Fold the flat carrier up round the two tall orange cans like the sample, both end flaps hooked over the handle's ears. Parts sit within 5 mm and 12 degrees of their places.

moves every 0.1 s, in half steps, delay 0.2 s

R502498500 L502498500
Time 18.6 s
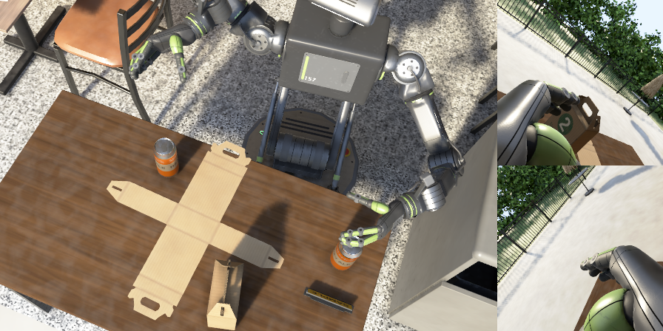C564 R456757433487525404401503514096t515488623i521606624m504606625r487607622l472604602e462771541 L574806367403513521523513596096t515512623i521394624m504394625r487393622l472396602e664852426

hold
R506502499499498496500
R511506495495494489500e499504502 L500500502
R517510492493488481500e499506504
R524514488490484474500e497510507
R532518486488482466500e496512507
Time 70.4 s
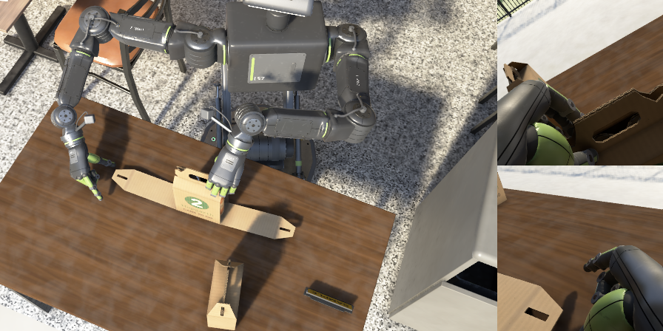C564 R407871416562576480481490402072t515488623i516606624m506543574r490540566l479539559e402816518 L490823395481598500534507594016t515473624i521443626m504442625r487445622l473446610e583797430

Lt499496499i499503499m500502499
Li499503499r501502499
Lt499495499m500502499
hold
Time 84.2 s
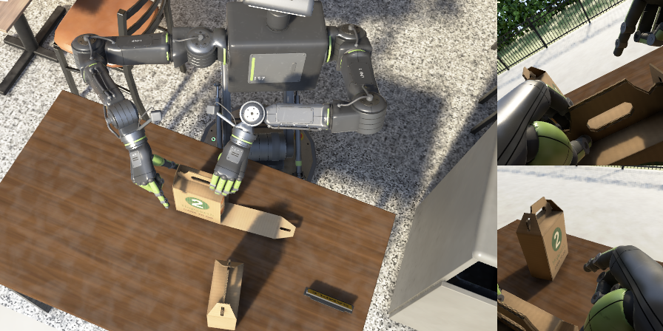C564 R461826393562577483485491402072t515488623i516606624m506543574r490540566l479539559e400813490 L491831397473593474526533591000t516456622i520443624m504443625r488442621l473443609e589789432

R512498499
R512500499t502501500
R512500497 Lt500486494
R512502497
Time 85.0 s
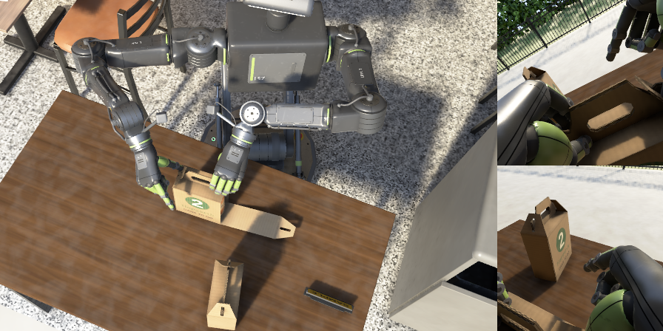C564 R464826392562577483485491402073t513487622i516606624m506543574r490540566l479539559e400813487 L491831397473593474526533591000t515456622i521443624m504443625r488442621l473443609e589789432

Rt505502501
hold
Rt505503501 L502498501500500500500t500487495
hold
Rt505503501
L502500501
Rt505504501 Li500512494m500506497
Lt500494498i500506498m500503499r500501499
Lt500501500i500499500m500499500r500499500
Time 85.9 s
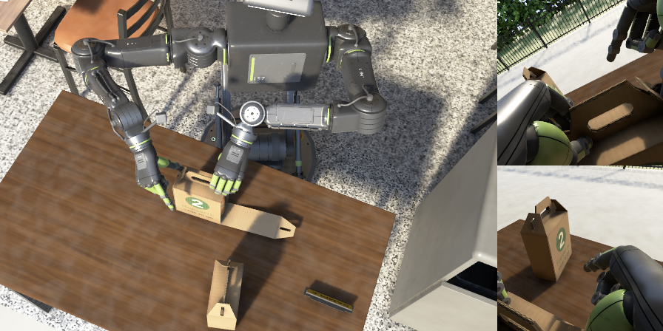C564 R464827392562577484485491402073t514487622i516606624m506543574r490540566l479539559e400813487 L491831397473593474526533591000t515457622i521443624m504443625r488442621l473443609e589789432

Rt506504501 Lt500503500i499498500m500498500r500497500l500497500
Lt500505500i499496500m500496500r500496500l500495500
Lt500515501i500488500m500492499r500489500l501490500
Lt500516501i500487500m500489500l499487500
Lt500514502i501493501l500491500
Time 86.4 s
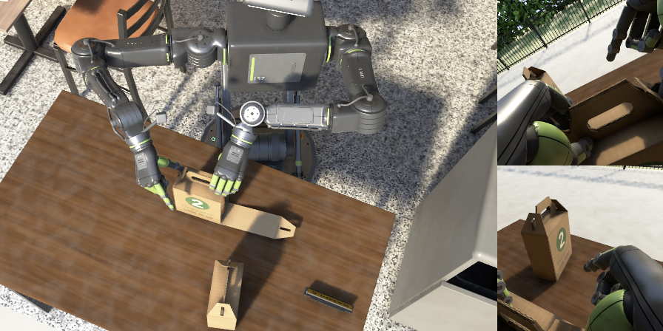C564 R464827392562577484485491402071t516489623i516606624m506543574r490540566l479539559e400813487 L491831397473593474526533591004t515460622i520441624m504441625r488440621l473441609e589789432

Lt499513502l499494500
Rt503502500 Lt499513503
Lt499514502i500500501r500499500
L503486503t499528501i500488500m500488500r500488500l500487500
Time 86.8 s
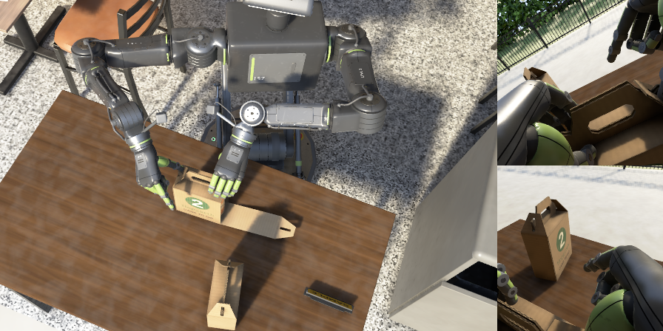C564 R464827392562577484485491402070t517489623i516606624m506543574r490540566l479539559e400813487 L491830397473593474526533591024t516469623i521430625m504430625r488430621l473429609e589789432

L503464503502500500500t499544498i500476500m500479501r500477501l499477498
L515442494503500503500t501550493i500470499m500471501r500471502l498471493
Rt502503500 L539432483502500508500t501526496i500477499m500477501r500478500l500481493
L567450470505500513500t500505499m500483499r500488499l501490495
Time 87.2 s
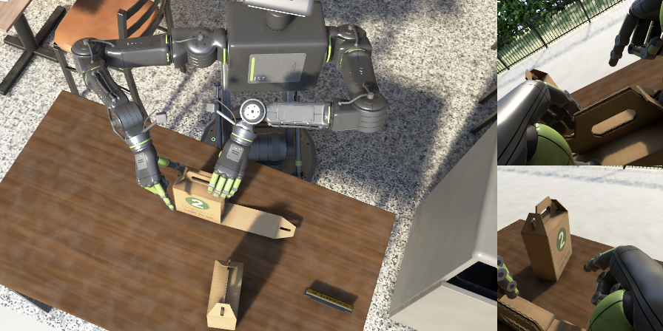C564 R464827392562577484485491402070t517490623i516606624m506543574r490540566l479539559e400813487 L491827397473593474526533591059t515493625i521420626m504420625r488419622l472416610e589787432

L585482461508500519500t499494502i500494499m500492499r500492498
L595506457509502522500r500495499
Rt502502501 L596512455509502522500
L595518457509500520500t500498501
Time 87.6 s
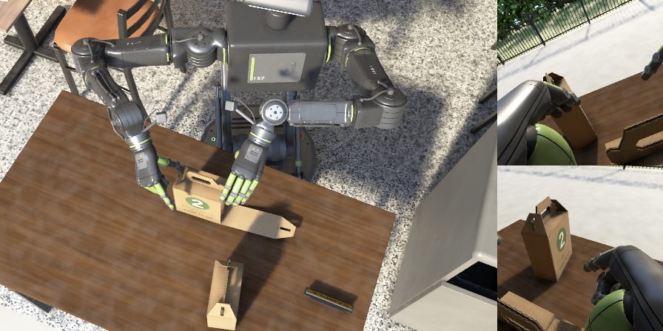C564 R464826392562577484485491402069t517491622i516606624m506543574r490540566l479539559e400813487 L503817391465591478523531592096t515516621i521396625m504395626r488396622l472397603e603787434

L593528458509500520500
L589538459509500520500
L585546461509500520500
L580556465508500519500
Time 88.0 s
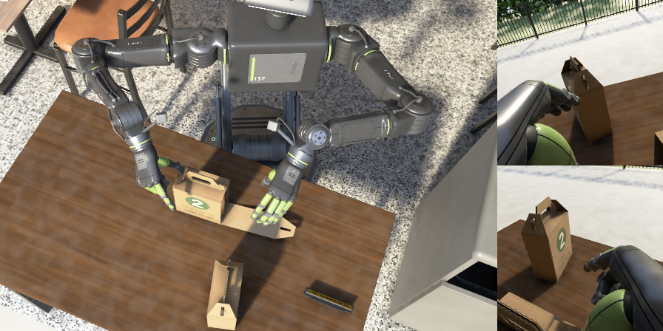C564 R464826392562577484485491402070t517490622i516606624m506543574r490540566l479539559e400813487 L521820383452586484519528594096t515513623i521396625m504394625r487393621l472396602e624799438

L574566466508500517500
L566572468508502517500
L565576470508502515500
L558578474505500513500
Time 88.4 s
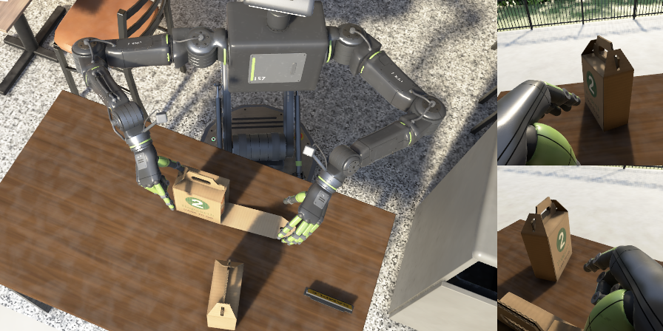C564 R464826392562577484485491402070t517490623i516606624m506543574r490540566l479539559e400813487 L539833373439579490515524596096t515512623i521396625m504394625r488393621l472396602e636811444

L546578479505500511500
L532576486504500507500
L517574494e499532504
L506570499e497528503
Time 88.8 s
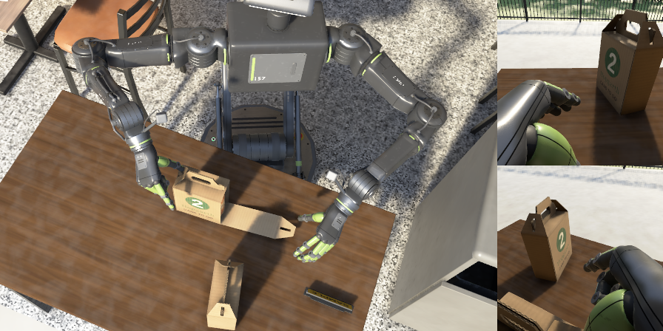C564 R464826392562577484485491402070t517490623i516606624m506543574r490540566l479539559e400813487 L551850367431572495514520597096t515512623i521396625m504394625r488393621l472396602e641821448

Rt501503500 L502562500e494528501
L502544501e497522503
Le498508500
L502500501
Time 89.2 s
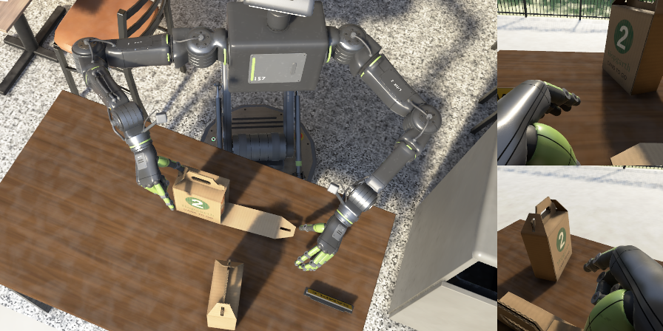C564 R464826392562577484485491402070t517490623i516606624m506543574r490540566l479539559e400813487 L553864366430572495514520597096t515512623i521396625m504394625r488393621l472396602e640828448

hold
L502498501500500502500
hold
Rt501502501
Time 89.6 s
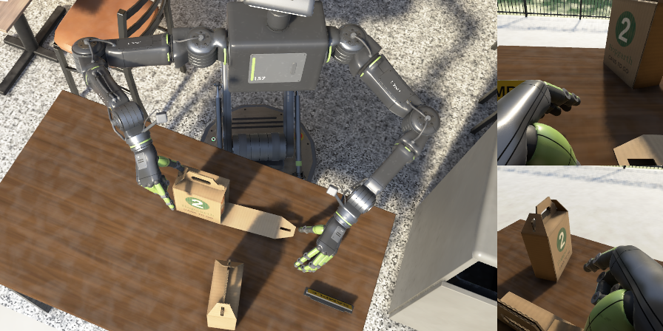C564 R464826392562577484485491402069t517490622i516606624m506543574r490540566l479539559e400813487 L553868366430572495514520597096t515512623i521396625m504394625r488393621l472396602e640830449

hold
hold
hold
L481500498
L462496495500498500500
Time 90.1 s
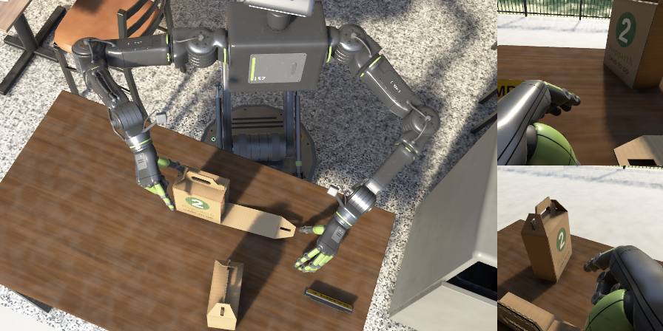C564 R464826392562577484485491402070t517490623i516606624m506543574r490540566l479539559e400813487 L553868366430571495514520597096t515512623i521396625m504394625r488393621l472396602e640830449

L462468497
L474436502
L477412507
L472404511
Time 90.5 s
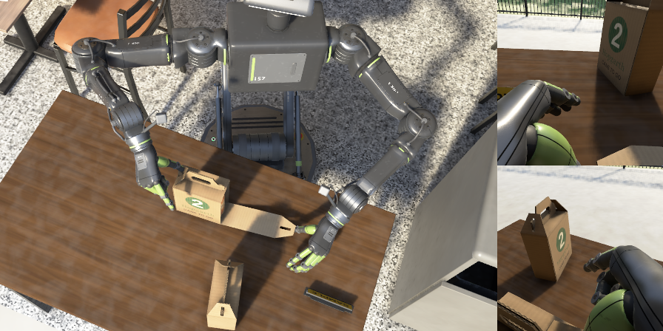C564 R464826392562577484485491402070t517490623i516606624m506543574r490540566l479539559e400813487 L547866365430571495513519597096t515512623i521396625m504394625r487393621l472396602e637829446

Rt500503500 L460404514
L447410519
L435420521
L429430523e463464472
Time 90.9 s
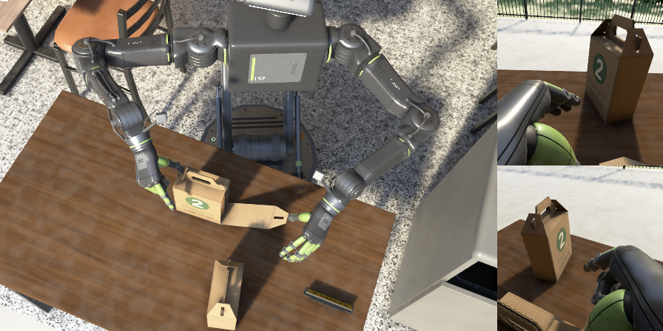C564 R464826392562577484485491402069t517490623i516606624m506543574r490540566l479539559e400813487 L540847367430571495513520597096t515512623i521396625m504394625r487393621l472396602e635821443

L422440525e454462472
Re500502500 L414448528
L411460531
Rt500502501 L410466529
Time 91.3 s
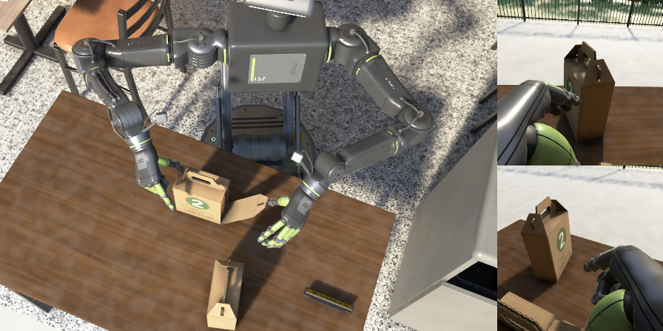C564 R464826392562576484485491402069t517490622i516606624m506543574r490540566l479539559e400814487 L522830373430571495513519597096t515512623i521396625m504394625r487393621l472396602e627812438

L422480529
L440484524
L471490515
L493496506
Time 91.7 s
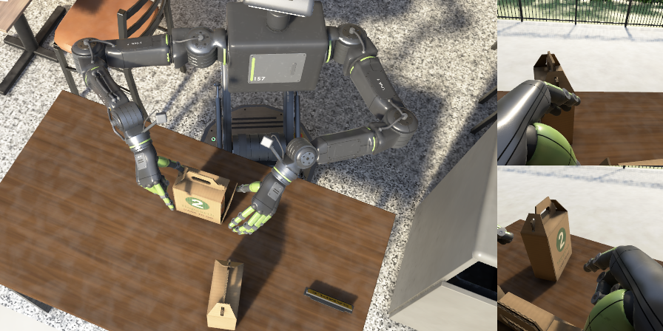C564 R464826392562576484485491402069t517490623i516606624m506543574r490540566l479539559e400813487 L504824379430571495513519597096t515512623i521396625m504394625r488393621l472396602e614808432

Rt499502500 L502498501
hold
R504500501
hold
L502500501
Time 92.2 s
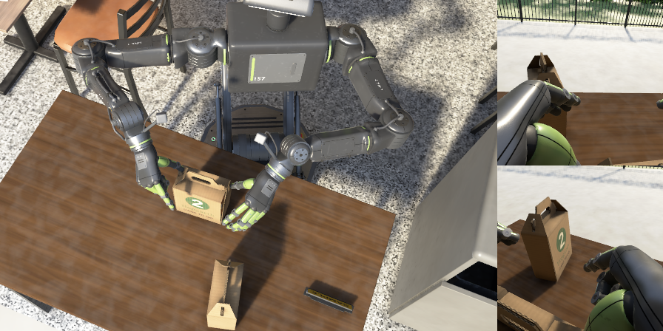C564 R464826392562576484485491402069t516491623i516606624m506543574r490540566l479539559e400813487 L501823380430571495513519597096t515512623i521396625m504394625r488393621l472396602e611807431

L502502501
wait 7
L500498502
L499498504
L496496507
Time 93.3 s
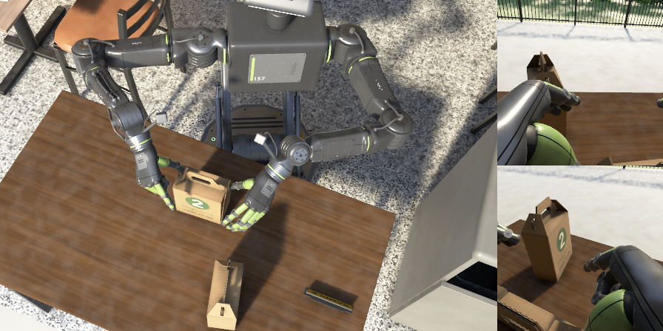C564 R464826392562576484485491402069t516491622i516606624m506543574r490540566l479539559e400813487 L501824380430571495513519597096t515512623i521396625m504394625r488393621l472396602e611808431

L494494508
L494494508
L493494506
L493496504
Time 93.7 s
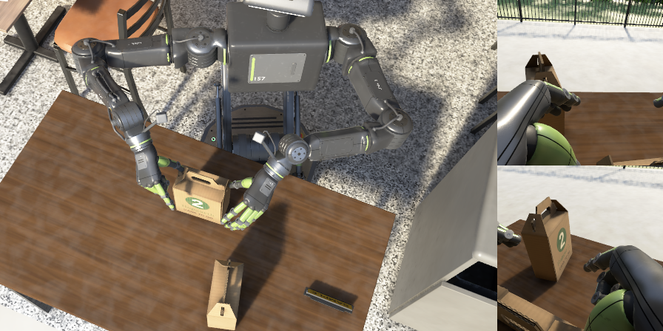C564 R464826392562576484485491402069t516491622i516606624m506543574r490540566l479539559e400813487 L500824381430571495513519597096t515512623i521396625m504394625r488393621l472396602e610807431

L495496503
Rt501502501 L495498503t501500500
L493498504
L491498506
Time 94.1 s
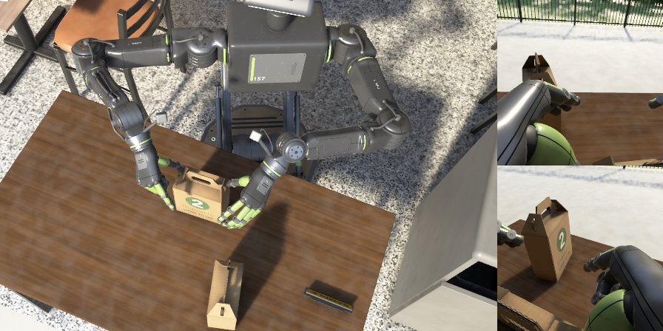C564 R464826392562576484485491402069t516491622i516606624m506543574r490540566l479539559e400813487 L499823382430571495513519597096t514512623i521396625m504394625r488393621l472396602e609807431

L493498506
L493500506t503500501
L493500504t503500500
Lt504500500
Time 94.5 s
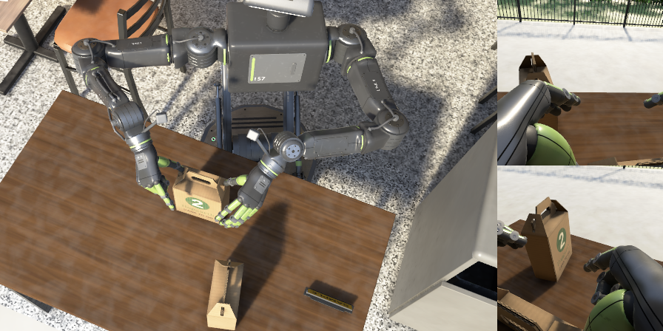C564 R464826392562576484485491402069t516490623i516606624m506543574r490540566l479539559e400813487 L497823383430571495513519597096t513512623i521396625m504394625r488393621l472396602e607807430

hold
L499500504t505500501
hold
Lt506499501
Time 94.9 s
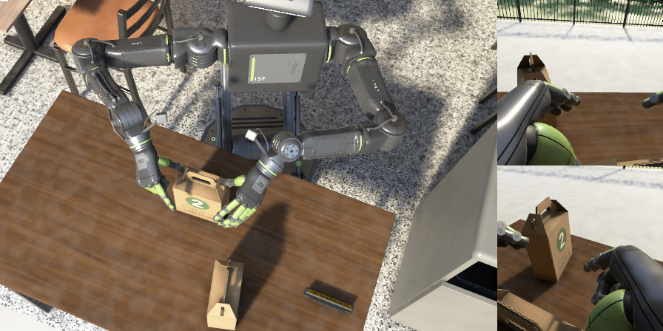C564 R464826392562577484485491402069t516490623i516606624m506543574r490540566l479539559e400813487 L496823383430571496513519597096t513512622i521396625m504394625r488393621l472396602e606807430

hold
R493498504 L508496500
R474494510 L530492495
R452486522 L553486492t501500500
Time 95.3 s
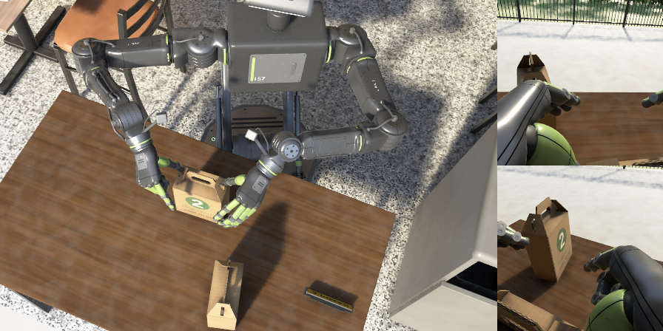C564 R464826392562577484485491402069t516491623i516606624m506543574r490540566l479539559e400813487 L496824383430571496514519597096t514513623i521396625m504394625r488393621l472396602e606807430

R436478536 L574478493t497500500
R436472550t499497500 L583472503
R445468562t498496500 L583468522
R454468568 L580468533
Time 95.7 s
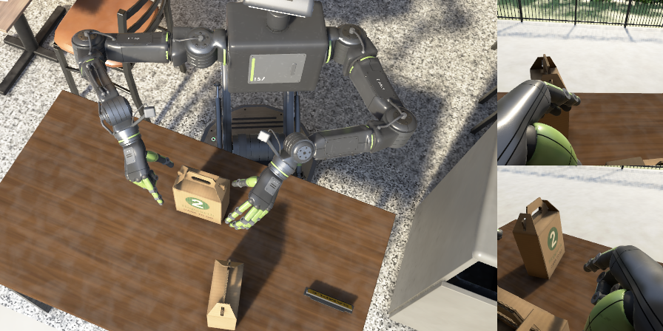C564 R455824396562577483484491402067t517492623i516606624m506543574r490540566l479539559e399812496 L506821381430571495513519597096t518512623i521396625m504394625r488393621l472396602e615806433

R457468572t499498500 L578468535
R462470566 L571470533
R470474554 L558476527
R480482536 L537484518
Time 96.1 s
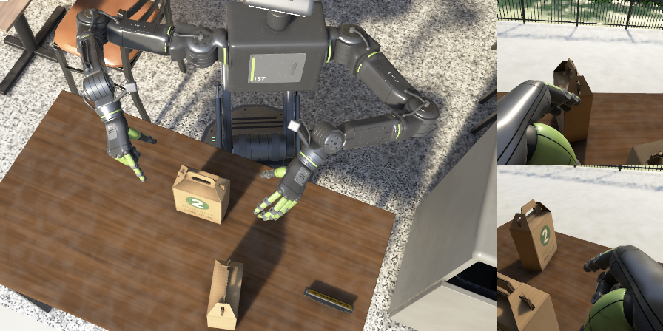C564 R444818410562576483484490402071t515488623i516606624m506543574r490540566l479539559e401809513 L523815386430571495513520597096t516512623i521396625m504394625r488393621l472396602e630804440

R491492514 L518492508
hold
hold
hold
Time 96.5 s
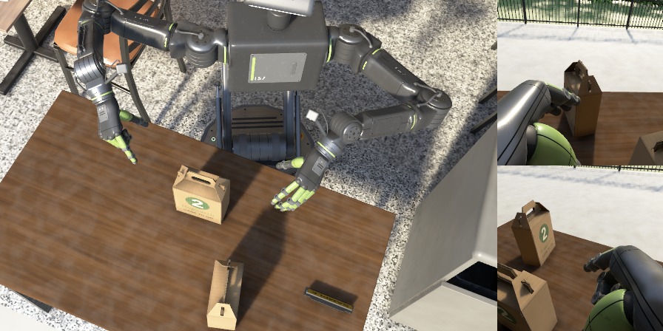C564 R439814419562576483484490402072t515488623i516606624m506543574r490540566l479539559e402809521 L532811390430571495513520597096t516512623i521396625m504394625r488393621l472396602e637803446

hold
hold
hold
hold
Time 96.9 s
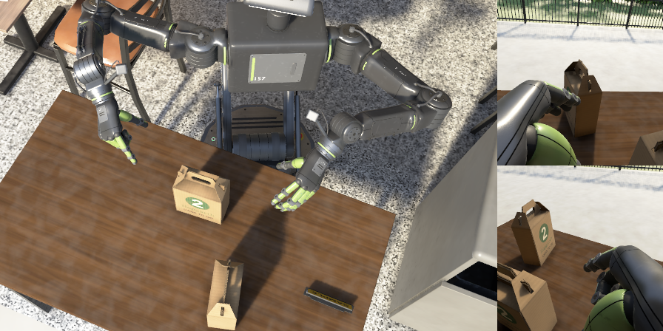C564 R439814419562576483485491402072t515488623i516606624m506543574r490540566l479539559e402809520 L532811390430571495513520597096t516512623i521396625m504394625r488393621l472396602e637803446

hold
hold
hold
hold
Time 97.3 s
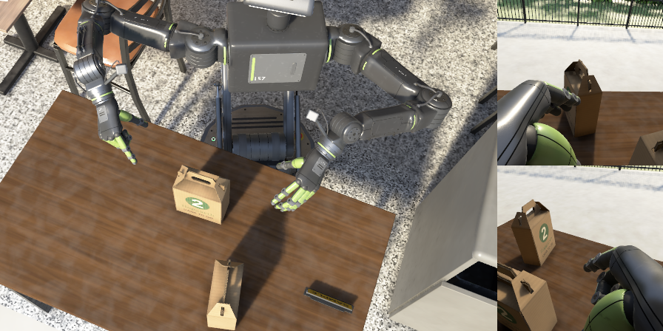C564 R439814419562576483485491402072t515488623i516606624m506543574r490540566l479539559e402809520 L532811390430571495513519597096t516512623i521396625m504394625r488393621l472396602e637803446

hold
hold
hold
hold
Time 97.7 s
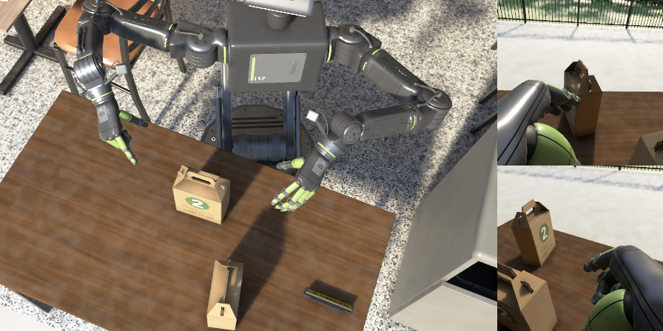C564 R439814419562576483485491402072t515488623i516606624m506543574r490540566l479539559e402809520 L532811390430571495513519597096t516512623i521396625m504394625r488393621l472396602e637803446

done
